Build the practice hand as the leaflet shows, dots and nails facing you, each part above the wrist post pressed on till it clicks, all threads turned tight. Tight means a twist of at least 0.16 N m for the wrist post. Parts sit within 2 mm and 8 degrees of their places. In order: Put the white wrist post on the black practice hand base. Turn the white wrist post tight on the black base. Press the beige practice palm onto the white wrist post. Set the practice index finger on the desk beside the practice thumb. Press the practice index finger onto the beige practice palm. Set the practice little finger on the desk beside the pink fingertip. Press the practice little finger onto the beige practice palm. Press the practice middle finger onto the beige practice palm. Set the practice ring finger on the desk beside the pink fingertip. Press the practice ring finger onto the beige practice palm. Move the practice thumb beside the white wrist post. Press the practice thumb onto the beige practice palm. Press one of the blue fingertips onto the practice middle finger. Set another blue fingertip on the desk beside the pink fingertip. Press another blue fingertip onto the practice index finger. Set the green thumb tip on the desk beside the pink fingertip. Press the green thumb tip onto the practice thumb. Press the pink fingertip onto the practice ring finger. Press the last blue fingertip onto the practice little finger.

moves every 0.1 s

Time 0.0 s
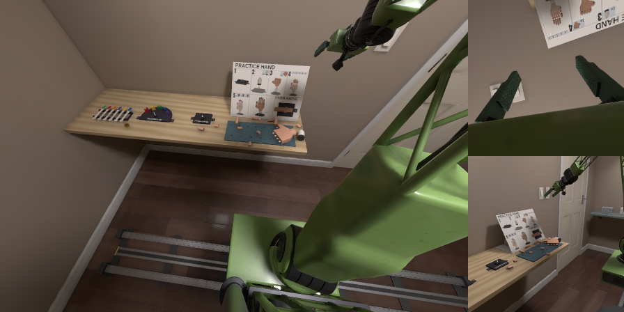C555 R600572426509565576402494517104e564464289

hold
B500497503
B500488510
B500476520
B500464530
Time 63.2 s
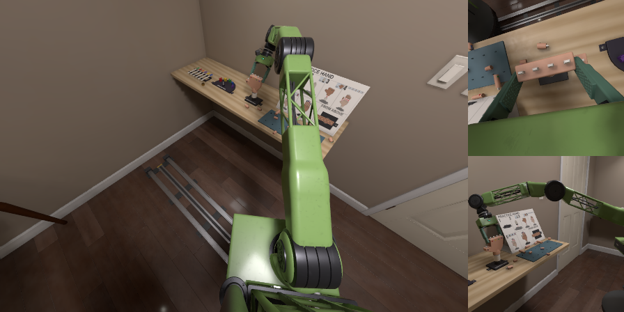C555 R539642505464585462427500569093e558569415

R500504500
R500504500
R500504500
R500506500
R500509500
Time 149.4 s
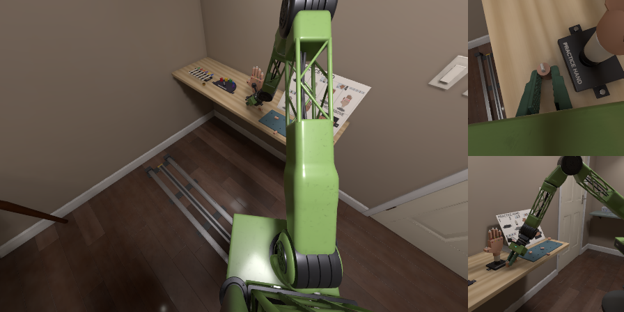C555 R525677489458572555575494565019e552532395

R501509501501497510500
R501511501501498505500
R501507501
hold
hold
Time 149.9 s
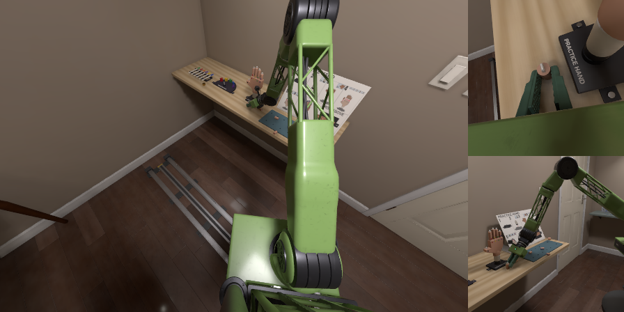C555 R526680490449566555574501568019e556537399

hold
R500500500500500500510
R500500500500500500509
hold
hold
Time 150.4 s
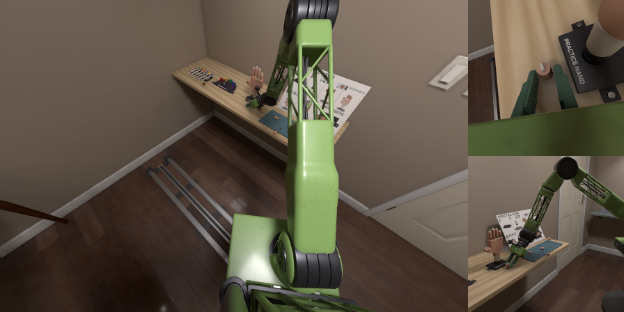C555 R526680490449566555574501568029e556537399

R501498499
R503494496
R505489494499501500500
R506488494498503500500
R506489494496507499500
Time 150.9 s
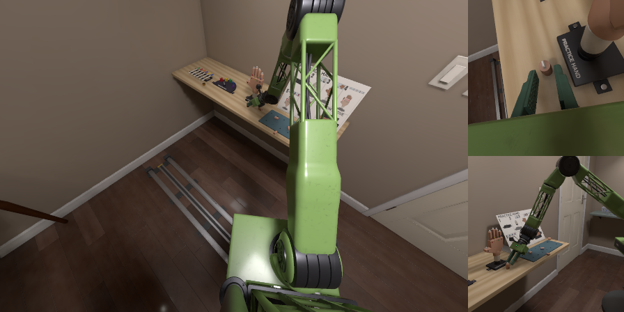C555 R528676487451568555576502565029e557533396

R505492495493511499500
R504492496492514499500
R504494496492515499500
R504494496492516500500
R504493496492516500500
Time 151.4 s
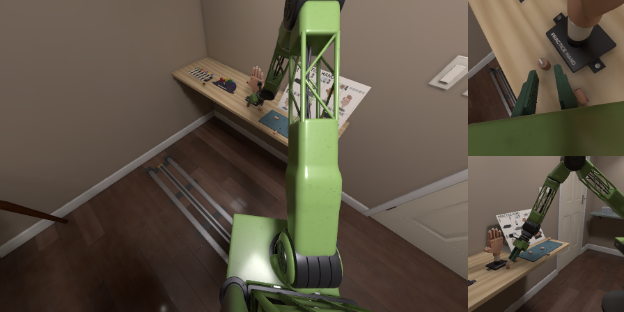C555 R530672485467576556591509541029e552526390

R504493496492516499500
R503493497493517499500
R503492497494517500500
R503493497494516500500
R504493497494516500505
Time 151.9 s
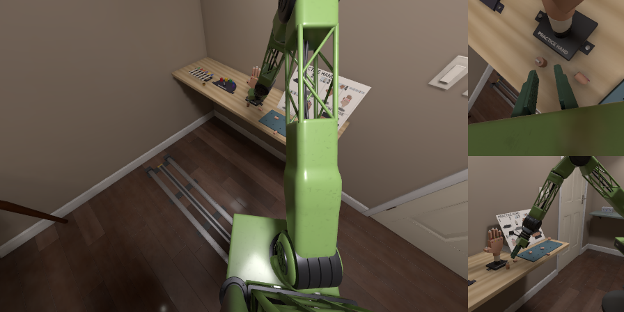C555 R532668483484583553599513510029e546520385

R503492498495517500500
R502491498495517500500
R502492498496517500500
R502493499496517500500
R501492500496517500500
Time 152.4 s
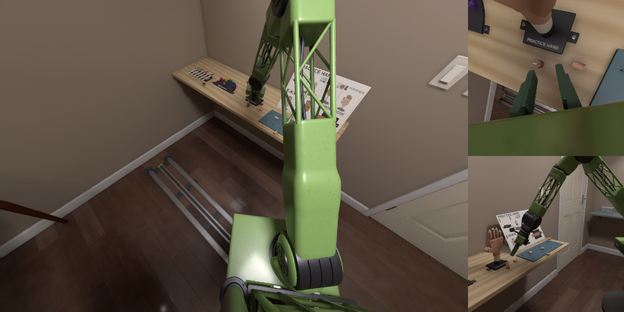C555 R533664482500587549596513477034e541517382

R500491500496518500500
R499491501497518500500
R499491502498518501500
R497492503498518501500
R497493504498518501500
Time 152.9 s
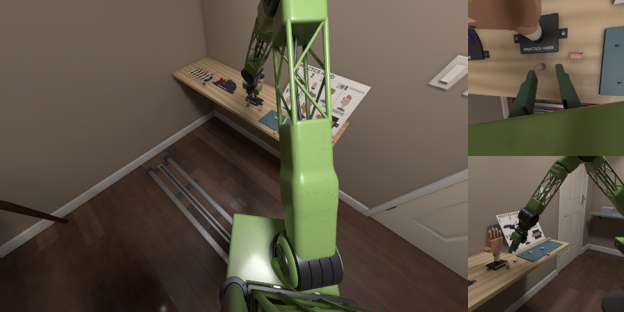C555 R532659483514590542583513445034e535516380

R495495505498518501500
R496497505498518500500
R494499505498518500500
R494500506498518501500
R495501506499518501500
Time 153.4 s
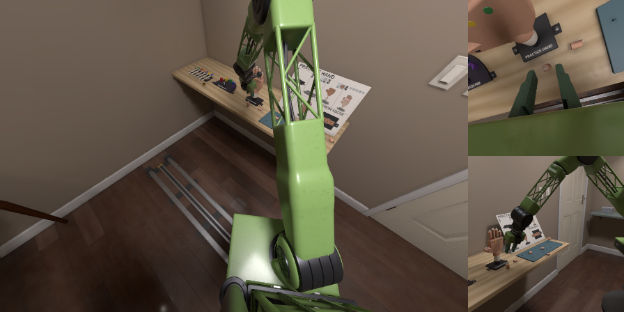C555 R530658485524591533562512422034e530520383

R495503505499518500500
R495506504498518500500
R496507504498518500500
R497507503498519500500
R497508502498518500500
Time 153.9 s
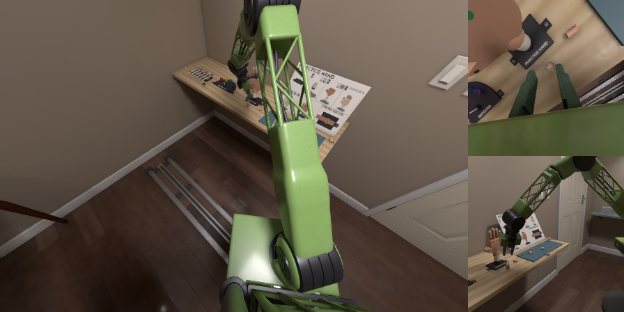C555 R528661488533592520531509405034e525528389

R498508502498518500500
R499507501498518500500
R499509501498518499500
R499509500498518499500
R499509500497518499500
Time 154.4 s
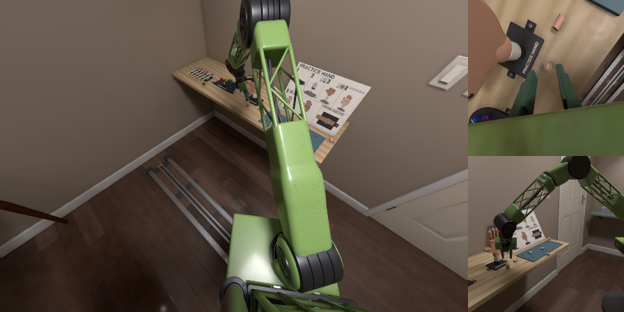C555 R527666488538593502494505400034e523537395

R500508501497518499500
R499509500498518499500
R500508500498517499500
R501507499497516498500
R501507499497515498500
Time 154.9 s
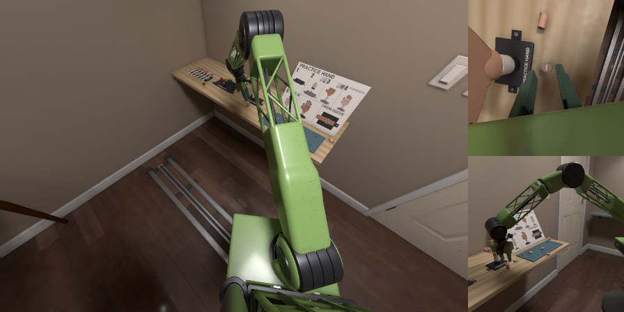C555 R527670488538591485462501407034e522548402

R500505499498511499500
R500504500499507499500
hold
R500501500500501500500
hold
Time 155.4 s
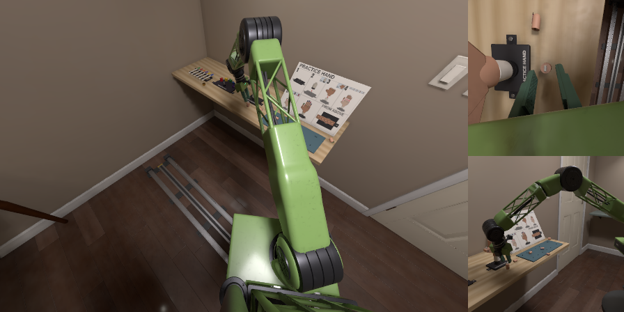C555 R527671488537591480454500411034e522552404

hold
R502510500
R505519499
R505522499
R504516498
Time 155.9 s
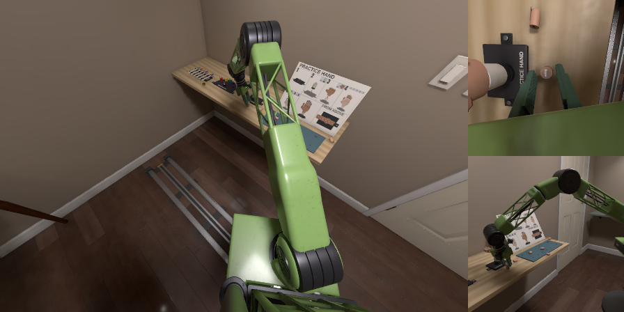C555 R529678488537591480454500411034e523555406

R502511499
R501507499
hold
hold
R500500501500500500466
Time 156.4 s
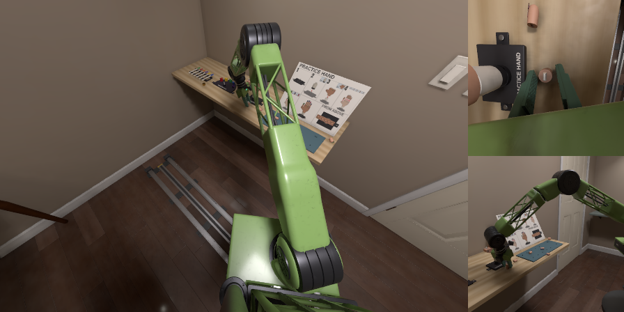C555 R529681487537591480454500411034e523557407

hold
hold
hold
hold
hold
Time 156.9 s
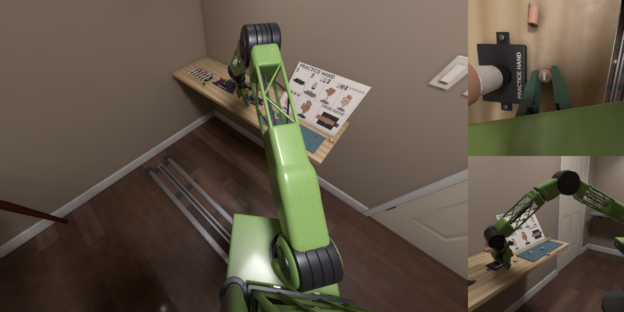C555 R529681487537591480454500411020e523557407

hold
hold
R500493499
R500485500
R500475500501500500500
R500469501502500501500
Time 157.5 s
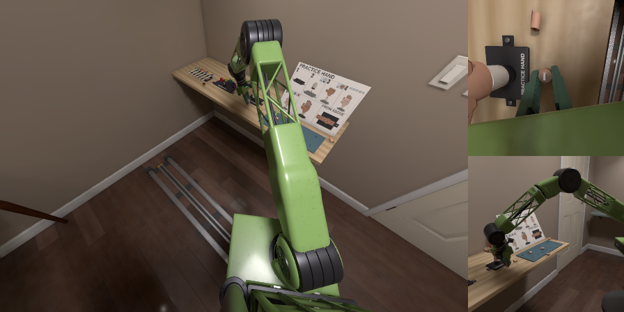C555 R529675487537591481454500411020e524553405

R500458502504500501500
R500452504505500501500
R500448506506500501500
R501449509506500501500
R500450513
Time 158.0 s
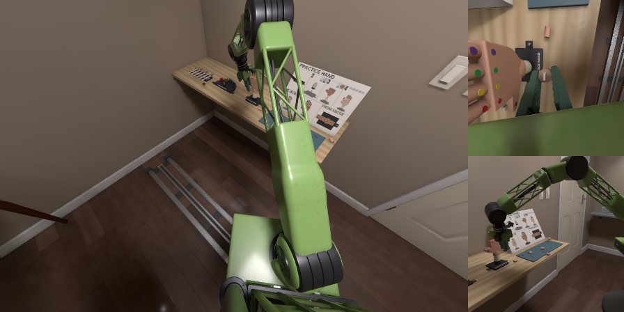C555 R529649490535593490454508412020e526537396

R500451516501500499500
R500453521501500499500
R500455524502500500500
R500464528503501500500
R500474531503501500500
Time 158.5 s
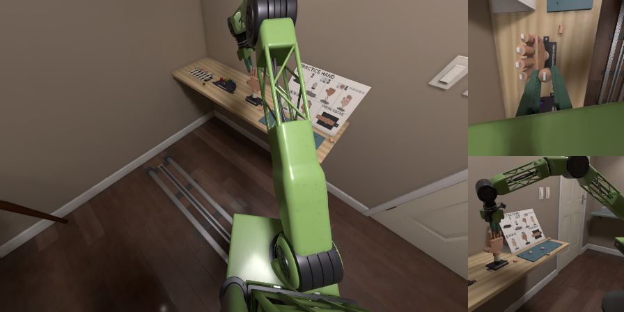C555 R529624502535593493453511412020e527537396

R500486532502500500500
R501498531502500500500
R501515528500501499500
R501530522497501499500
R501543511492500499500
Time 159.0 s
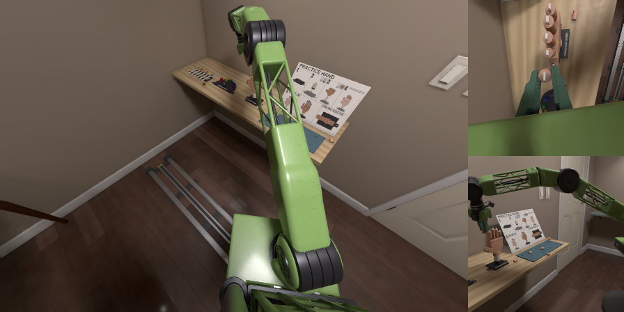C555 R529626517536593493452511413020e526558408

R502543499490500499500
R501536494491500499500
R501525493493500499500
R501514495496500499500
hold
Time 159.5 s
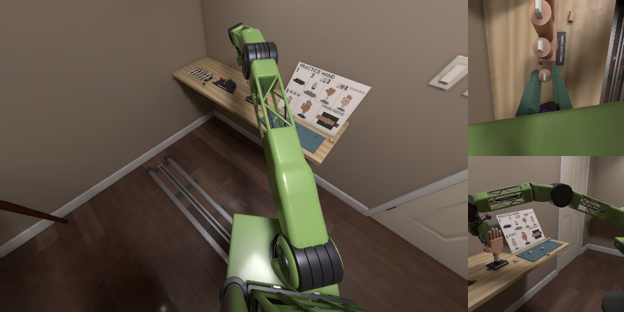C555 R530643515537591480453500412020e526573414

hold
hold
hold
R500502500
R500504501
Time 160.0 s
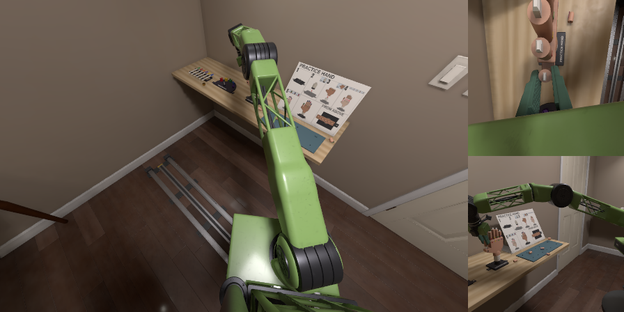C555 R530643515537591480453500412020e525573414

R500505501500499501500
R500505500
R500503499500500500500
R499504500
R500505500
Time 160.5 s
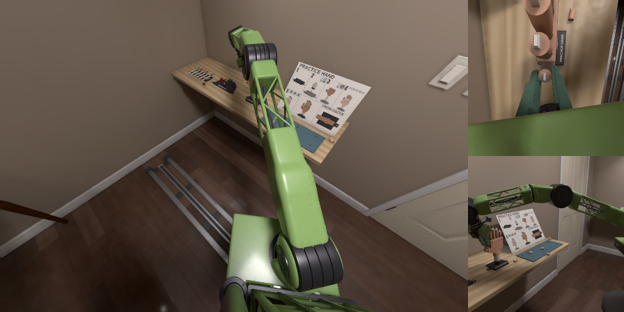C555 R530646515537591480453500412020e526574415

R500505500
R500504500
R500505500
R500505500
R500507500
R500509500
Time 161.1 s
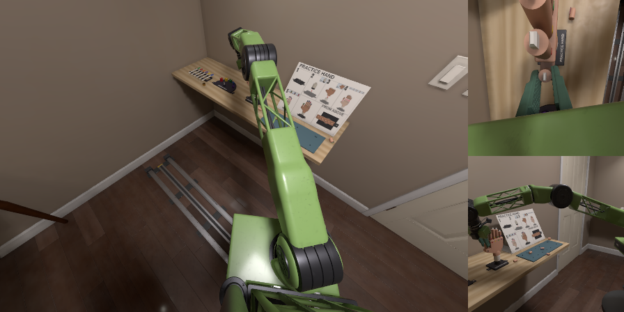C555 R530647515537591480453500412020e525574415

R501511500
R500501501500500500500
R500500500
hold
hold
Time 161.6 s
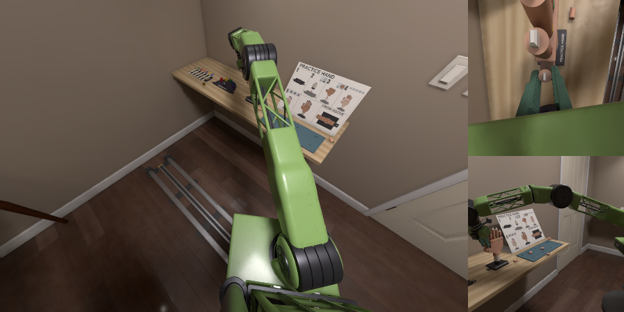C555 R530647515537591480453500412020e525574415

hold
hold
R500500500500500500510
R500500500500500501509
hold
R501500500
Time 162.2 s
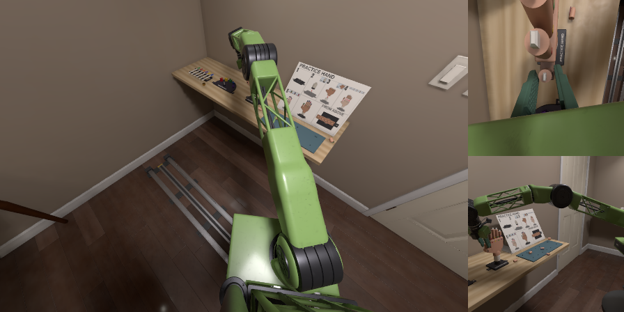C555 R530647515537591480453499412029e526574415

R500500500
R499495501
R496488502
R494480503499498501500
R494473502498495502500
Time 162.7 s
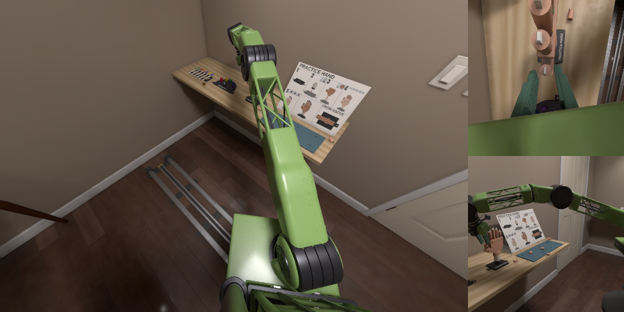C555 R528641516536591480455498411029e525575415

R498466497496491505500
R503460491495487508500
R510460484494485509500
R514464479494485509500
R517470475493485510500
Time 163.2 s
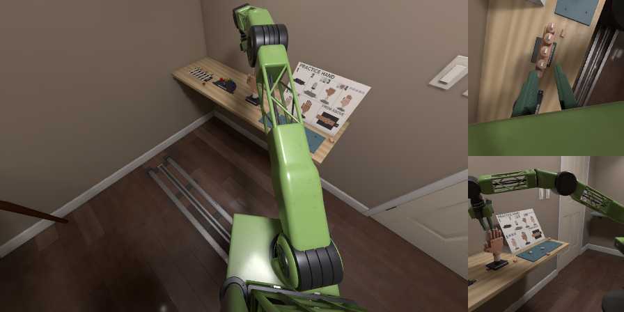C555 R531623510529594479477486404029e530558409

R521473472493485510500
R524477469494485509500
R524481467494485509500
R525486466494485509500
R526491467494485510500
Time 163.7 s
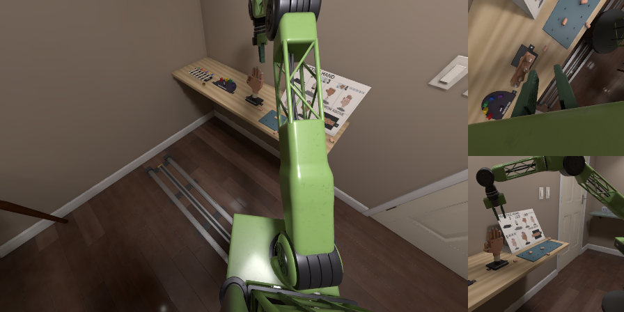C555 R545611491518595475513472405029e541533395

R526494465494485510500
R527498465493485509500
R527503465493485509500
R527506466494485509500
R527510466494485509500
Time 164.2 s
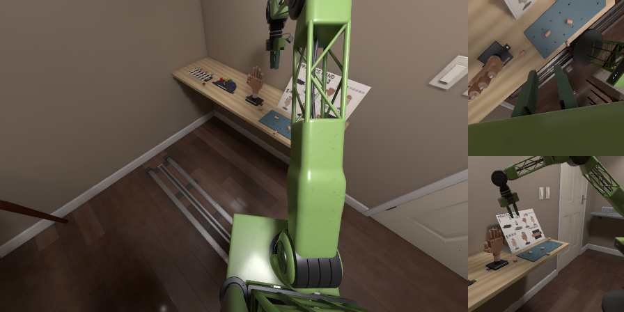C555 R560612472510594468545467417029e552518383

R526513467493485509500
R525518469493485509500
R525520470494485509500
R524523471494485509500
R523526472493485509500
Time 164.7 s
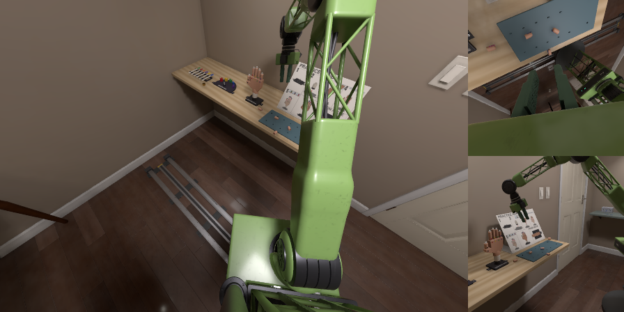C555 R573623455504591459572468438029e562513379

R520529474493485509500
R519531475494485509500
R518533476494485509500
R517535478494485509500
R515536480494485509500
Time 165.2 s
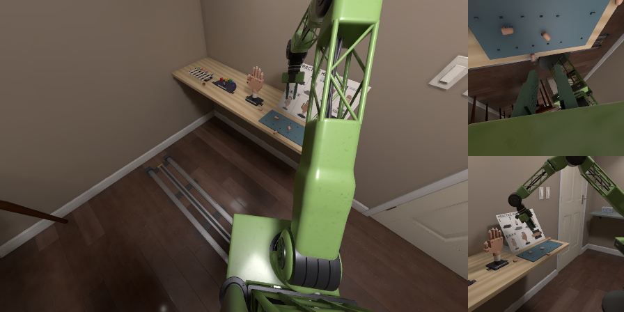C555 R583641442502586449591477465029e569517382

R513537482494485509500
R511539483494485509500
R510540484494485509500
R507539484494485509500
R504537486494486508500
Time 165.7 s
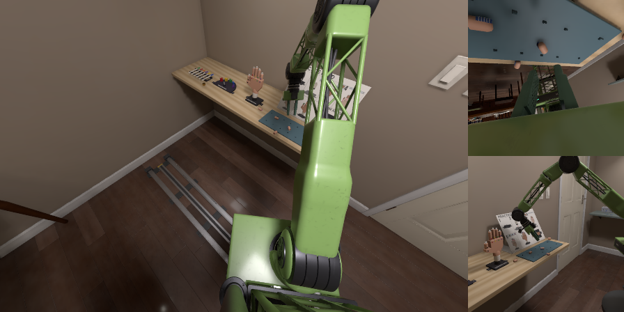C555 R588663432503580440599492494029e574528390

R502530488496489507500
R501522492497492505500
R501511495498495502500
hold
R500500499
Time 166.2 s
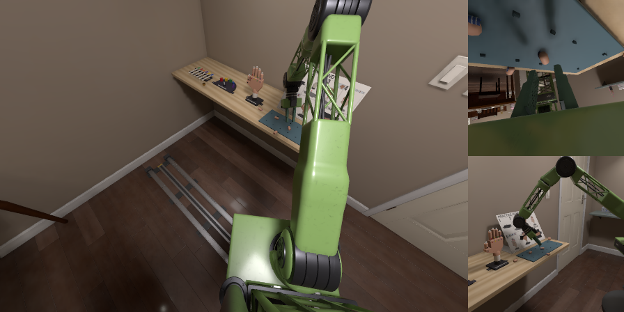C555 R589670429505578437600497505029e574534395

hold
hold
R500503497496500499500
R500508494490501497500
R500512493487501495500
R500511492488500495500
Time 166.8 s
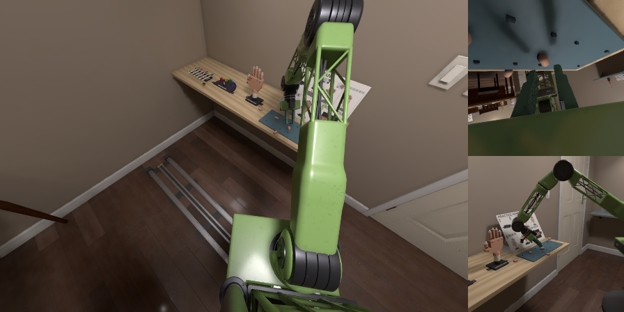C555 R589674427507569428600494504029e574541399

R500511492492500497500
R501511493
R501508495499500500500
R500505497
R500504499
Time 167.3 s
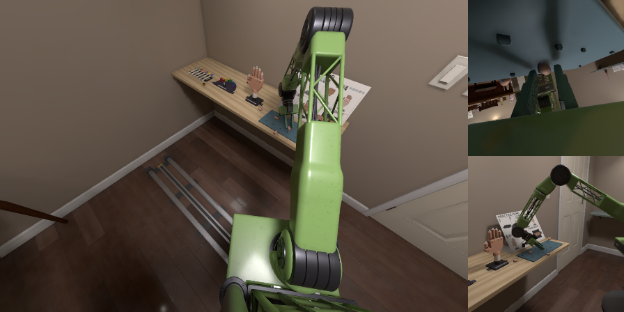C555 R589678424509564423600492505029e573546403

hold
R500500500500500500471
hold
hold
hold
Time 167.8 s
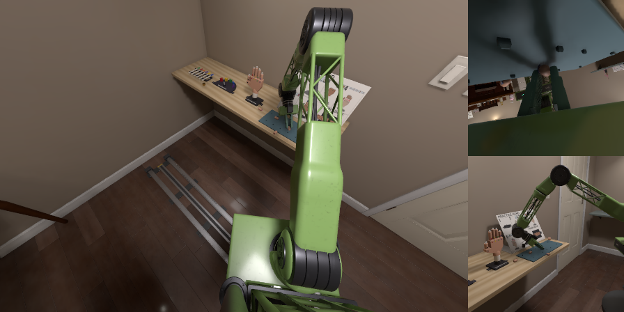C555 R589679424509564423600492505016e574547403

hold
hold
hold
hold
R501493500
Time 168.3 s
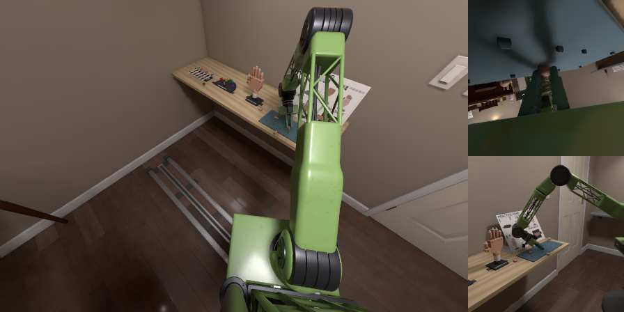C555 R589678424509564423600492505016e574547403

R501485500
R500476500503498502500
R498469502506496504500
R496461506510494506500
R494456511512493508500
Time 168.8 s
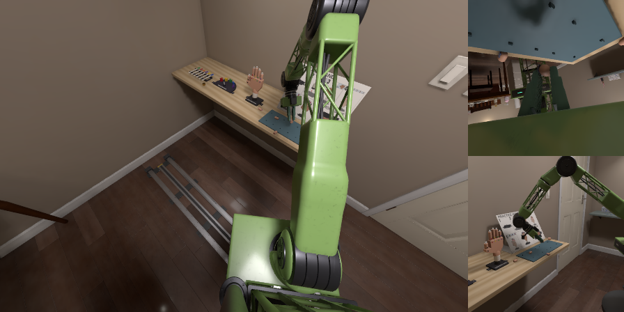C555 R588662426509572432599498511016e572533394

R491455515513492509500
R489456518514492510500
R487458520514492509500
R486459522514491509500
R484462526514491509500
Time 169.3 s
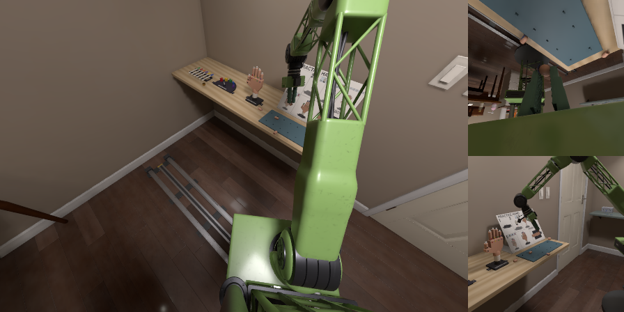C555 R581639437505589454595510529016e568512377

R483464527514492510500
R482465529514492510500
R481467531514492509500
R479470534514492509500
R478473534514492510500
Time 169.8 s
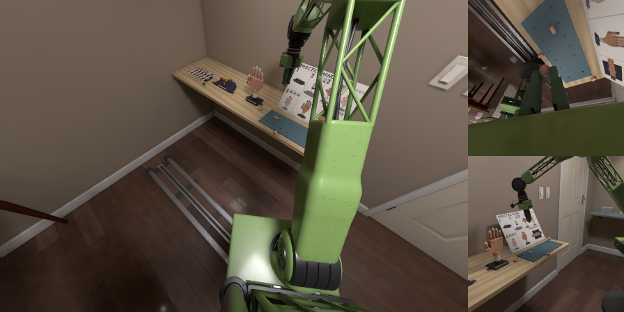C555 R571621454494597478587516546016e565503368

R478475536514491510500
R477477537514491509500
R476481539514492509500
R475483539514492510500
R474486541514492510500
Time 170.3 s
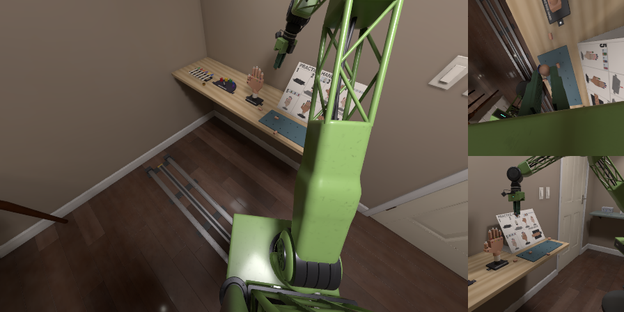C555 R558609474479598501575516564016e562502367

R474489542515492510500
R474493542515492510500
R474496541514492510500
R473503542514492510500
R474510541514492510500
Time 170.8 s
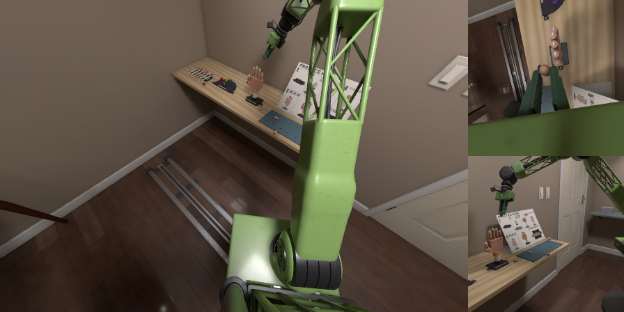C555 R543606497460589521561509578016e561509374

R478518535514492510500
R482525528513493509500
R490526517510494507500
R496523508507496505500
R499514501504498503500
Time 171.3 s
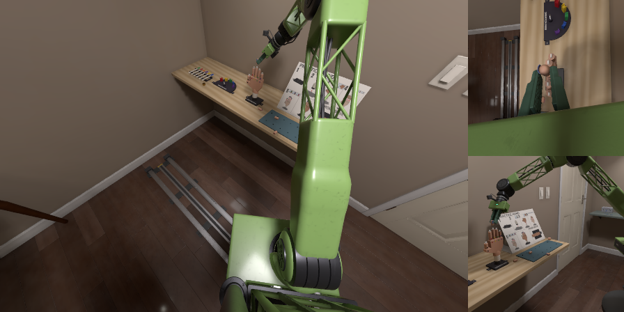C555 R537618507447579531552501586016e562518383

R500506500
hold
hold
R500501500
R500502500
R500504499
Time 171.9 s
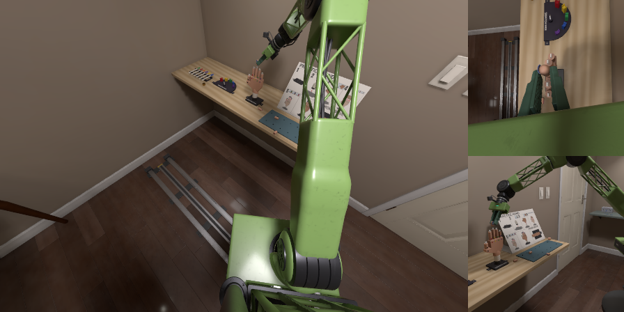C555 R537619507446578531551501586016e563518384

R500505499
R500505500
R500505500
R500505500
R500504500
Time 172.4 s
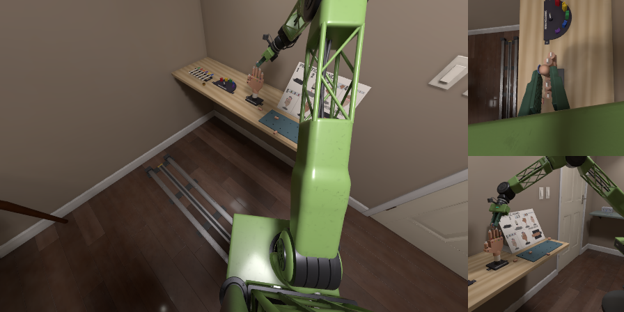C555 R537621507446578531551501586016e563519384

R500505500
R500506500
R500507500
R500508500
R500509500
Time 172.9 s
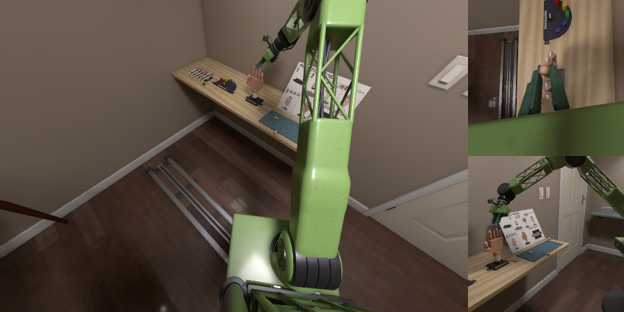C555 R537622507446578532551500586016e563520385

R500510500
R500509500
R500500500
hold
hold
